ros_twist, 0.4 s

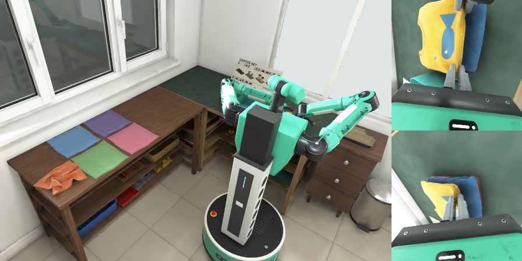R 547 -43 850, 55 10 -83, -84 6 -55, 6. L 544 76 849, 52 -19 -83, -84 5 -54, 7. Base. Camera -1239 -369 1963, 67 45 -60, 59 -80 5

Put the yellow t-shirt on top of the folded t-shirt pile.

right_twist: {linear: {x: -0.004, y: -0.001, z: -0.005}, angular: {x: 0.00, y: -0.03, z: 0.00}}
right_gripper: {position: 0.004}
left_twist: {linear: {x: -0.004, y: -0.001, z: -0.003}, angular: {x: 0.01, y: -0.04, z: 0.00}}
left_gripper: {position: 0.008}
cmd_vel: {linear: {x: 0.000, y: 0.000}, angular: {z: 0.000}}
